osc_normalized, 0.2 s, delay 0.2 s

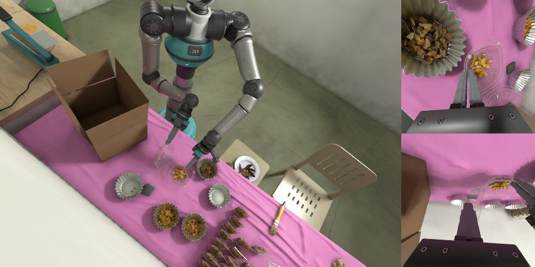R 382 -127 124, 59 -48 -65, 64 77 1, 0. L 481 -24 33, 25 -39 -89, 55 -70 46, 4. Camera 799 -243 1013, -44 28 -86, 18 96 22

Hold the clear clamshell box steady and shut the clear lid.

[0.107, 0.106, -0.010, -0.012, -0.016, 0.076, 0.92, 0.002, -0.002, 0.000, 0.001, 0.001, 0.004, 0.86]
